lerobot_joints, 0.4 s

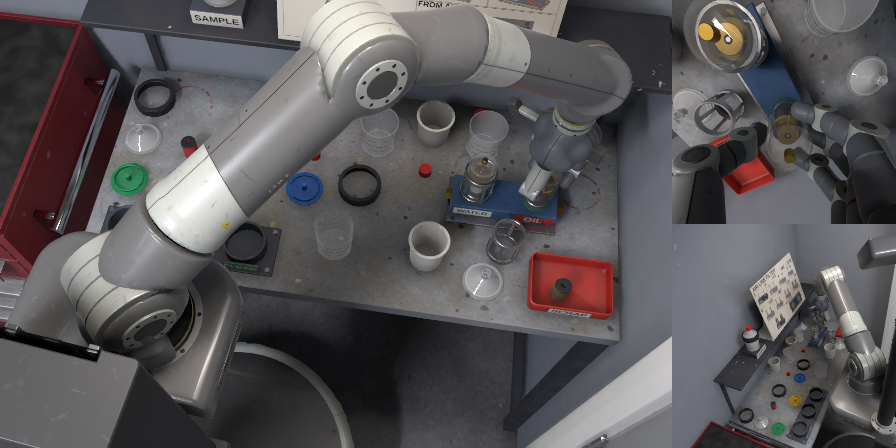R joints 42 53 -13 74 -4 62 -48, 502 -512 124, 2 -2 -100, 90 -44 2, 42, tips 0 -29 175, 30 16 175, 0 36 179, -30 19 176. Torso joints 857. Base. Camera -183 -330 1199, 43 12 -90, 24 -97 -1
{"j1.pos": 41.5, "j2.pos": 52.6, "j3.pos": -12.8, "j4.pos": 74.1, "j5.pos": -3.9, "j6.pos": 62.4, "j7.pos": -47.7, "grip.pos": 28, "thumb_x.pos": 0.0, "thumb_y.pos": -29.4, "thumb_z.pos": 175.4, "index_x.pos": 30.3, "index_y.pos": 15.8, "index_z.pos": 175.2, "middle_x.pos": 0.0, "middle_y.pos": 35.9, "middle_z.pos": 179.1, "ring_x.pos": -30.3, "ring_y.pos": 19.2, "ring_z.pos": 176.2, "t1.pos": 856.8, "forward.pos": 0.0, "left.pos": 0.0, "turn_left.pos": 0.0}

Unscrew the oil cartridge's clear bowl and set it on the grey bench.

{"j1.pos": 49.6, "j2.pos": 52.8, "j3.pos": -0.7, "j4.pos": 72.4, "j5.pos": -15.0, "j6.pos": 63.6, "j7.pos": -91.3, "grip.pos": 18, "thumb_x.pos": 0.0, "thumb_y.pos": -11.4, "thumb_z.pos": 169.4, "index_x.pos": 30.3, "index_y.pos": 16.9, "index_z.pos": 175.2, "middle_x.pos": 0.0, "middle_y.pos": 10.9, "middle_z.pos": 173.1, "ring_x.pos": -30.3, "ring_y.pos": 15.5, "ring_z.pos": 175.4, "t1.pos": 856.8, "forward.pos": 0.1, "left.pos": 0.0, "turn_left.pos": 0.0}
